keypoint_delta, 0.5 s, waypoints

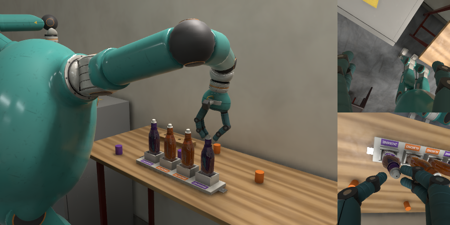R 131 324 934, -12 99 9, -85 -15 50, 22, tips 0 -20 145, 12 19 146, -12 19 146. L -536 205 1443, -1 100 -1, 97 0 -25, 126, tips 0 75 145, 12 -74 147, -12 -74 147. Base. Camera 501, 0 26 97, 100 0 0

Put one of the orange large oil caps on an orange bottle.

R502474500515503491484497509t500488500i500512500m500512500 L500501500 B500501500
